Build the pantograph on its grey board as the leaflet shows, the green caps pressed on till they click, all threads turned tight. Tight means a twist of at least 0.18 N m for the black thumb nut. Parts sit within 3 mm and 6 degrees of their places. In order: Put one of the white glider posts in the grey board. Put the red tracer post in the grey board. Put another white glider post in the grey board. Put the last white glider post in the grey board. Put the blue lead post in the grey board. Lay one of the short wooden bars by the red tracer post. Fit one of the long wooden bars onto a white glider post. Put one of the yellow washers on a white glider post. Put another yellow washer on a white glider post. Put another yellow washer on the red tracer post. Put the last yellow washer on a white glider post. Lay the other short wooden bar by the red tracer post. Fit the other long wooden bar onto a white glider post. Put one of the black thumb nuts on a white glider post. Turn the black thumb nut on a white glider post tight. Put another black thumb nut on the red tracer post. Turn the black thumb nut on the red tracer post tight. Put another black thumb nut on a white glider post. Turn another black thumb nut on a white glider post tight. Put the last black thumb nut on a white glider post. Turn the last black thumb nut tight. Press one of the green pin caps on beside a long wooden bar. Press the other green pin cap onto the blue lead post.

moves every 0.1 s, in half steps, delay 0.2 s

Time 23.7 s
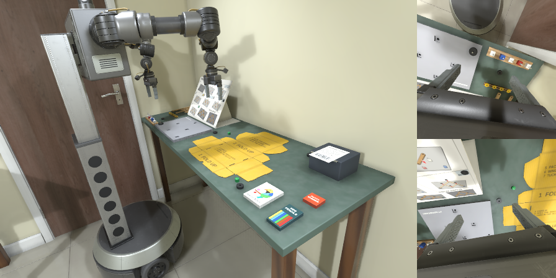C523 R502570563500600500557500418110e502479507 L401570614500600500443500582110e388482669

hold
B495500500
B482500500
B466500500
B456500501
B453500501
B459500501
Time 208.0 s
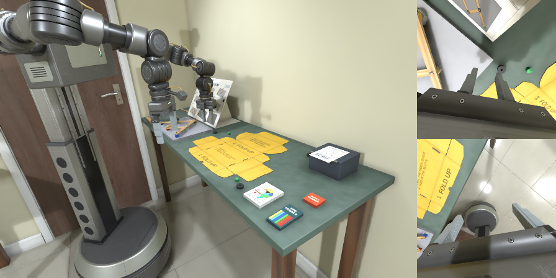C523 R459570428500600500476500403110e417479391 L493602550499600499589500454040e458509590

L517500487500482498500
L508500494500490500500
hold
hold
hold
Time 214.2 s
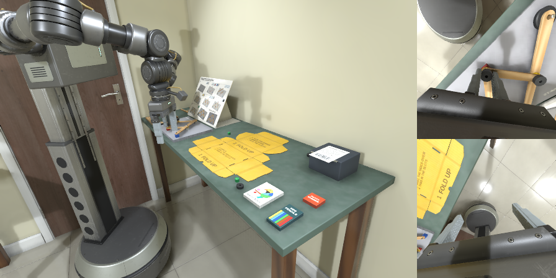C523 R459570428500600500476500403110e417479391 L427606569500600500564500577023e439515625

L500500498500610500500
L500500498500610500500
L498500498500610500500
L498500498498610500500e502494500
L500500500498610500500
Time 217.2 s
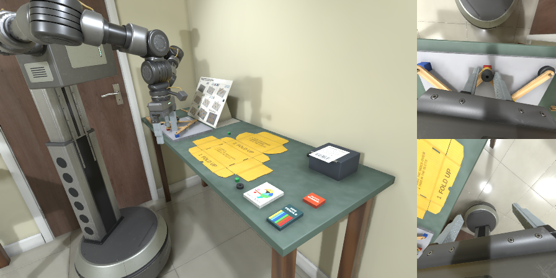C523 R459570428500600500476500403110e416479391 L427607569500600500467500595033e445510621

hold
L500500500500456500500
L500500500500414500500
L500500500500396500500
L500500500500394500500e498502502
L500500500500392500500
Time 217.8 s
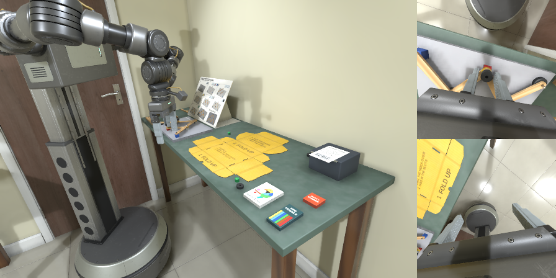C523 R459570428500600500476500403110e417479391 L427607569500600500433500574033e444510622

L500500500500394500500
L498500500500394500500
L500498500500394500500e498500502
L500498500500394500500
L500500500500394500500
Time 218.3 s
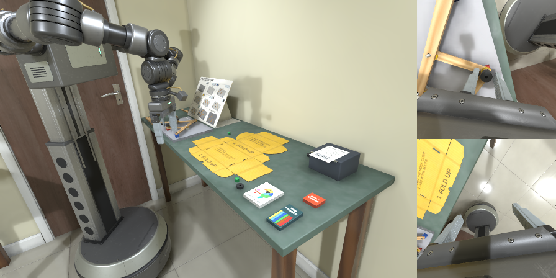C523 R459570428500600500476500403110e417479391 L427607569500600500401500486033e443511623

L500500500500394500500
L500500500500394498500e500502502
L498500500500394500500
L500500498500394500500
L500500500500394500500
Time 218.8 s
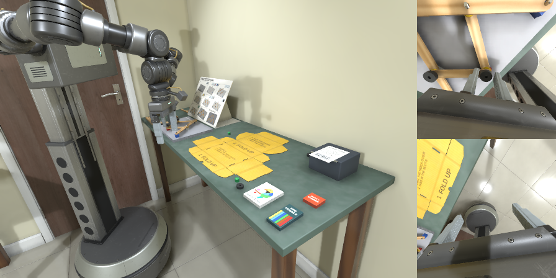C523 R459570428500600500476500403110e417479391 L427607569500600500455500410033e442512623

L500500500500394500500
L500498500500392500500e500500500
L498500500500394500500
L500500500500394500500
L500500500500394500500
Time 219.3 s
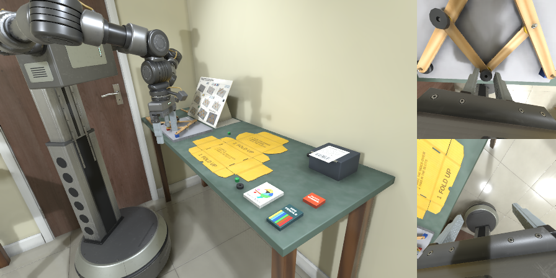C523 R459570428500600500476500403110e417479391 L427606569500600499549499413033e441513624

L500500500500394500500
L500500500500394500500e500500498
L500500500500394500500
L500500500500394500500
L500500500500394500500
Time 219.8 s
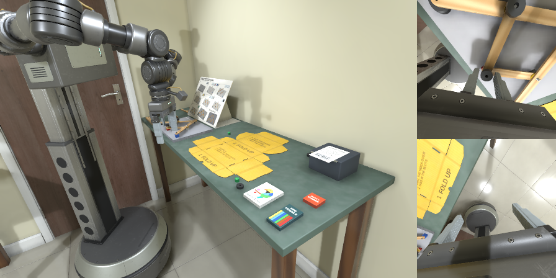C523 R459570428500600500476500403110e417479391 L427606569501600500600499492033e440514624

L500498500500394500500
L500498500500394500500e502500498
L500500500500400500467
L500500500500432500500
L498500500500468500500
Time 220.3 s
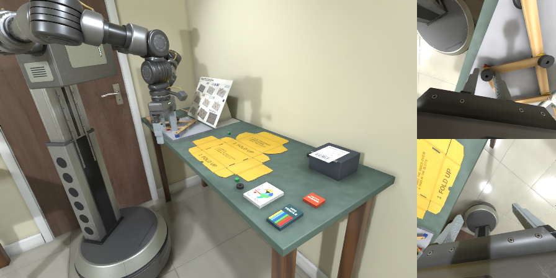C523 R459570428500600500476500403110e417479391 L427606569501600500563499578033e440515624

hold
hold
hold
hold
hold
L500500500500542502500
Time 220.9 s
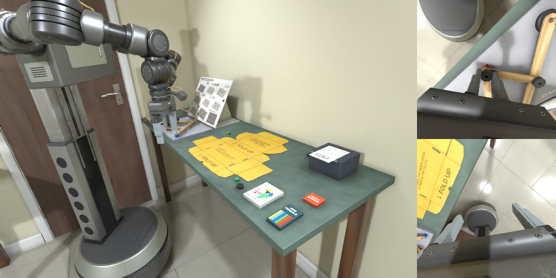C523 R459570428500600500476500403110e417479391 L427606569501600500544499590024e440515624

L500500500500586502500
L500500500500604500500
L500500498500604500500e506494498
L500500498500606500500
L500500500500606500500
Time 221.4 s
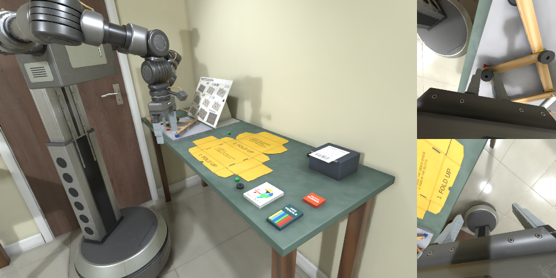C523 R459570428500600500476500403110e417479391 L427606569500600500591500542024e440515624

L500500500500606500500
L500500500500606500500e504494500
L500500500500604500500
L500500500500606500500
L500500500498606500500
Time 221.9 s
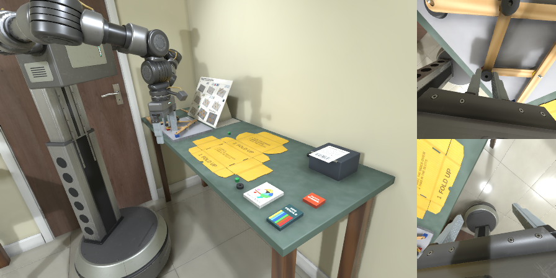C523 R459570428500600500476500403110e417479391 L427606569500600500586500450023e441514624

L500500498498606500500e504494500
L500500498500606498500
L500500498500606498500
L500500498500604500500
L500500498498606502500e502492500
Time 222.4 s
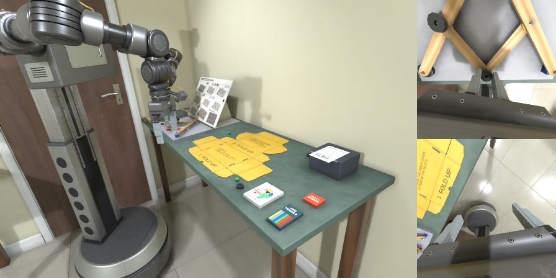C523 R459570428500600500476500403110e417479391 L427606569500600500507500400023e442513623

L500500498498606500500
L500500498498606500500
L500500498500604500500
L500500498500606500500
L500500498498606500500e504492498
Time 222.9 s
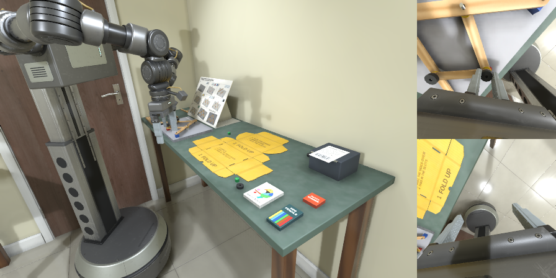C523 R459570428500600500476500403110e417479391 L427607569500600500422500438023e443512623

L500500500498604500500
L500500500500604500500
L500500498500606500500
L500500498500606500500
L500500498500606500500e504496498
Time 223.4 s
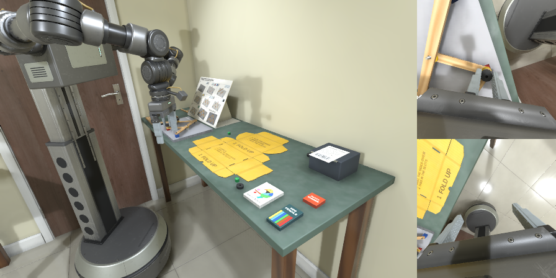C523 R459570428500600500476500403110e417479391 L427607569500600501404500529023e444511622

L500500498498606500500
L500500498498600500510
L500500498500568500500
L500500498500532500500
hold
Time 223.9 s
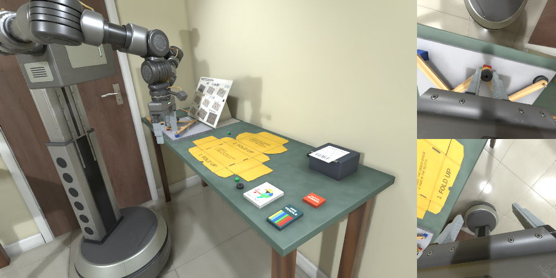C523 R459570428500600500476500403110e417479391 L427607569500600500459500591026e444510622

hold
hold
hold
hold
hold
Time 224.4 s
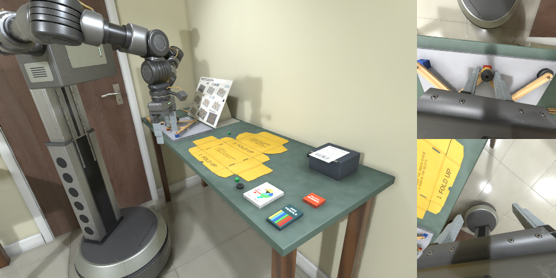C523 R459570428500600500476500403110e417479391 L427607569500600500463500593033e444510622

L498500500500458500500e502498498
L498500500500414500500
L500500500500396500500
L500500502500394500500
L500500500500392500500
L498500500500394500500e500500502
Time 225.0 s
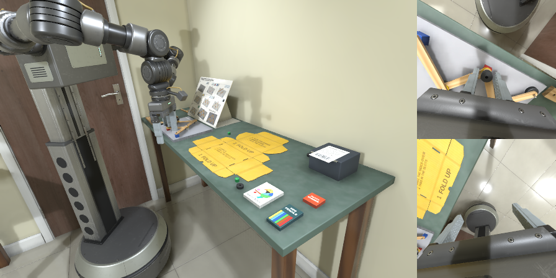C523 R459570428500600500476500403110e416479391 L427607569500600500418500557033e444511622

L500498500500394500500
L500498500500394500500
L500500500500394500500
L500500500500394500500
L500500500500394500500e498502502
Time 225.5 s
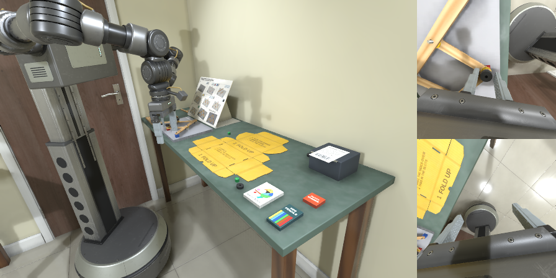C523 R459570428500600500476500403110e417479391 L427607569499600500407500463033e443512623

L500500500500394500500
L500500500500394500500
L498500500500394500500
L500500500500392500500e498502500
L500500500500392500500
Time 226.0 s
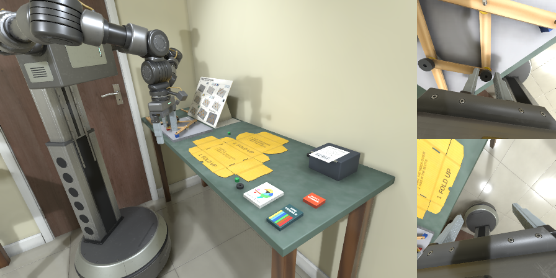C523 R459570428500600500476500403110e417479391 L427607569499600500478499403033e441513624

L500500500500394500500
L500500500500396500500
L498500500502394500500
L500500500500394500500e502498496
L500500500500394500500
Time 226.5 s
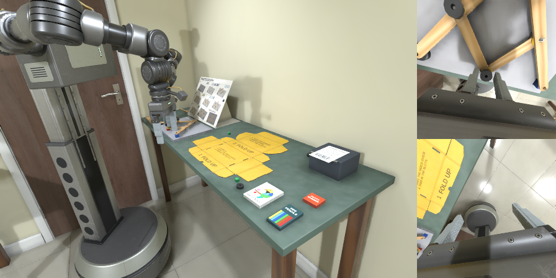C523 R459570428500600500476500403110e417479391 L427607569500600499568500427033e440514624

L500498500500394500500
L500500498500394500500
L500500500500392500500
L500500500500394500500
L500500500500394500500
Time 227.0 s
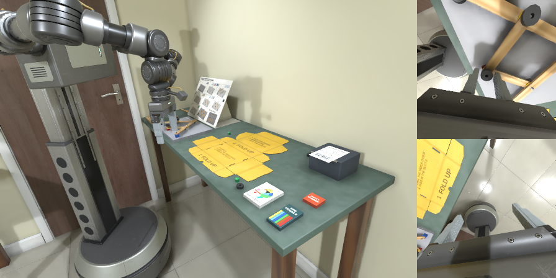C523 R459570428500600500476500403110e416479391 L427607569500600500599500515033e440515624

L500500500500394500500e500500500
L500500500500400500467
L500498500500432500500
L498500500500468500500
L498500500
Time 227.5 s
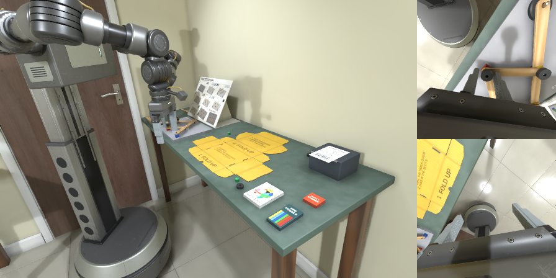C523 R459570428500600500476500403110e417479391 L427607569500600500547500588031e439516625

hold
hold
hold
hold
L500500500500542500500
L500500500500586502500
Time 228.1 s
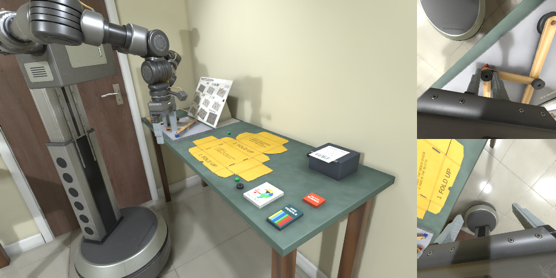C523 R459570428500600500476500403110e417479391 L427607569501600500540499592024e439516625

L500500500500604502500e506492498
L498500500500606500500
L498500500500606500500
L500500500500606500500
L500500500500608500500
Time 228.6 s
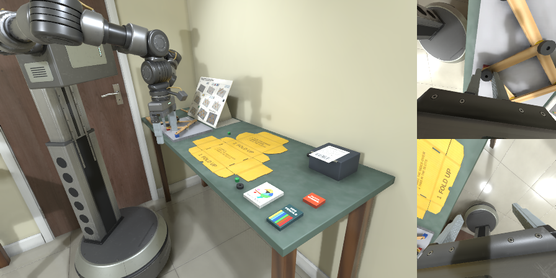C523 R459570428500600500476500403110e417479391 L427607569500600500596500528024e440515624

L500500500500608500500e506494496
L500500500500606500500
L500500500500606500500
L500500498500606500500
L500500498500606500500
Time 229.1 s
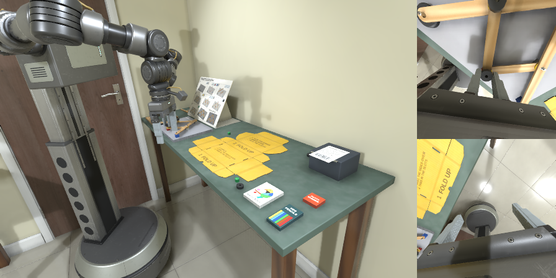C523 R459570428500600500476500403110e416479391 L427607569500600500577500436024e441514624

L500500498498606500500e504492500
L500500498498606500500
L500500498498608500500
L500500498498608500500
L500500498498606500500
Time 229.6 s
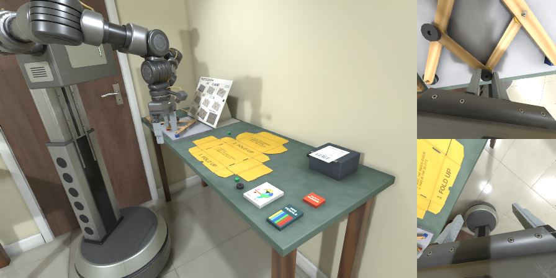C523 R459570428500600500476500403110e417479391 L427607569499600500490500400024e442513623

L500500498498606500500e504492498
L500500498498606500500
L500500498498608500500
L500500498500606500500
L500500498500606500500
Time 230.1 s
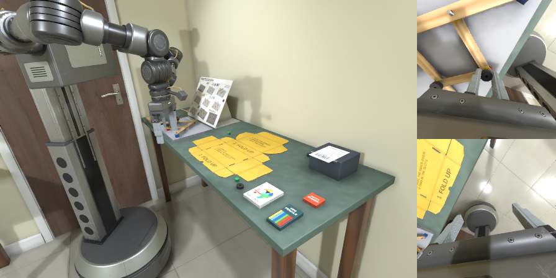C523 R459570428500600500476500403110e417479391 L427607569500600500412500453024e443511623

L500500498500606500500e506494496
L498500498498606500500
L498500498498608500500
L500500498500606500500
L500500498500606502500e506494494
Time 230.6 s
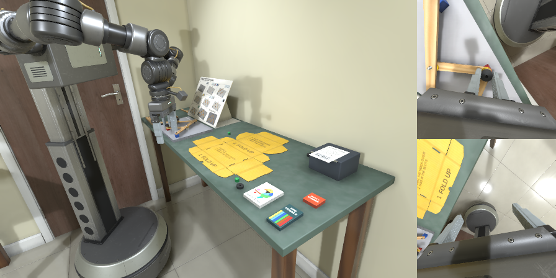C523 R459570428500600500476500403110e417479391 L427607569500600500411500546024e444511622

L500500498500600502510
L500500498500568500509
L498500500500530500500
L498500500500510500500
hold
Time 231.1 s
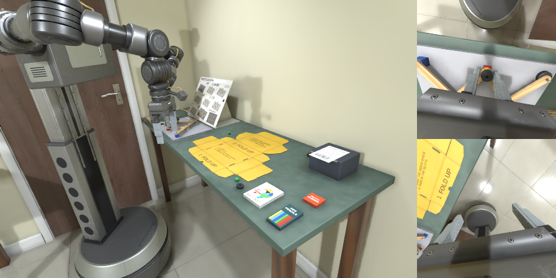C523 R459570428500600500476500403110e417479391 L427607569500600501462499592034e445510621

hold
hold
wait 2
L500500502500456500500
L500500502500412500500
L500500500500394500500e498502504
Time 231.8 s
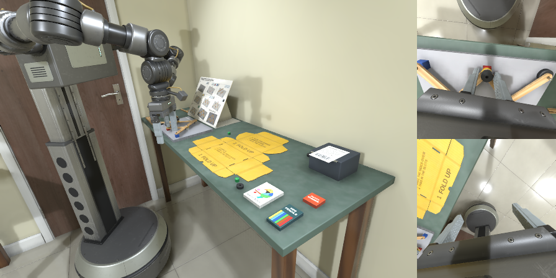C523 R459570428500600500476500403110e416479391 L427607569500600501453499588033e444510621

L500500498500394500500
L500500498500392500500
L500500500500394500500
L500500502500394498500e498500504
L500498500500394498500
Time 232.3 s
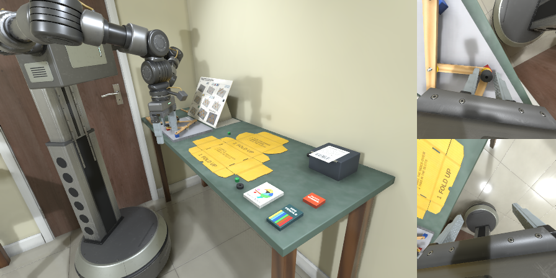C523 R459570428500600500476500403110e417479391 L427607569499600500401499511033e443511623

L500498498500394500500
L498500500500394500500
L500500502500394500500
L500500500500392500500
L500500500500392500500e500500500
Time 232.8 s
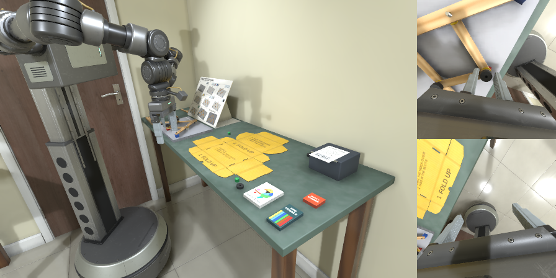C523 R459570428500600500476500403110e417479391 L427607569500600500435500424033e442512623

L500500500500392500500
L500500500500394500500
L498500500500394500500
L500500500500394500500
L500500500500394500500e500502498
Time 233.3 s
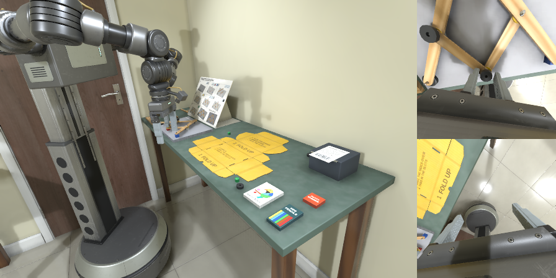C523 R459570428500600500476500403110e417479391 L427607569500600500527500404033e441513624

L500500500500394500500
L500498498500394500500
L500500500500394500500
L500500500500394500500
L498500500500392500500e500502498
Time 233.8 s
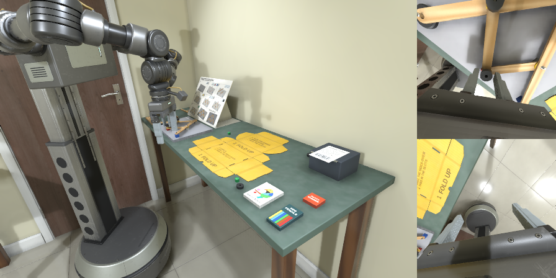C523 R459570428500600500476500403110e417479391 L427607569500600500595500468033e440514625

L500500500500394500500
L500500500500394500500
L500500500500394500500
L500500500500394500500
L500500500500400500467e502500498
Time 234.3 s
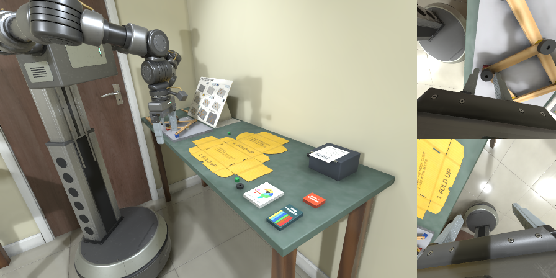C523 R459570428500600500476500403110e417479391 L427607569501600500580500560033e439516625

L498500500500432500500
L500498500500468500500
L500498500500490500500
hold
hold
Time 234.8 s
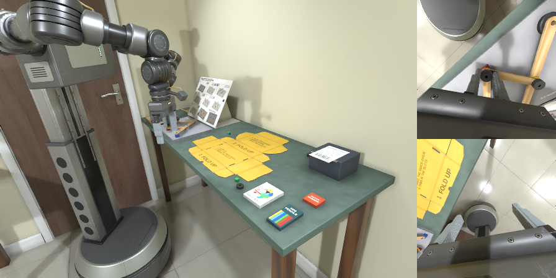C523 R459570428500600500476500403110e417479391 L427607569500600500539499592025e440516624

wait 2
L500500500500544500500
L500500500500586500500
L500500500500604500500
L500500498500606500500
L500500498500606500500e506492498
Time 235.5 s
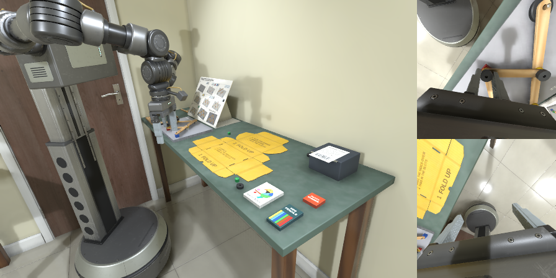C523 R459570428500600500476500403110e417479391 L427607569500600500572500570025e439516625

L500500498500606500500
L500500498500608500500
L500500498500606500500
L500500498498606500500
L500500498498606500500e504492502
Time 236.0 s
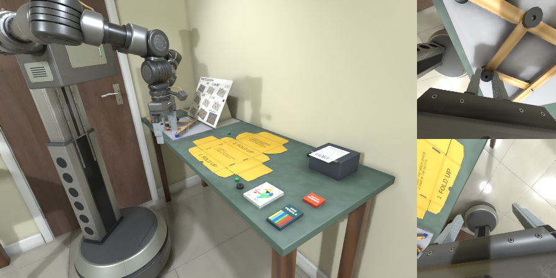C523 R459570428500600500476500403110e417479391 L427607569500600500598500479025e441515624

L500500498498606500500
L500500498500606500500
L500500498500606500500
L500500498498608500500
L500500498498606500500e502492500
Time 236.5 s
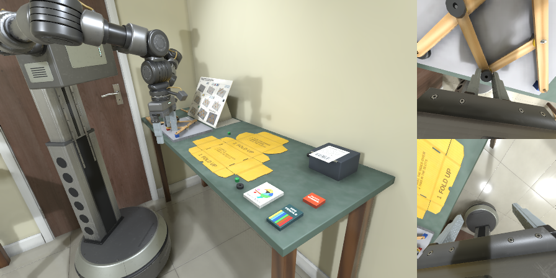C523 R459570428500600500476500403110e417479391 L427607569500600500538500408025e442513623

L500500498498606500500
L500500498500606500500
L500500498500606500500
L498500498498606500500
L498498498498606500500e504492500
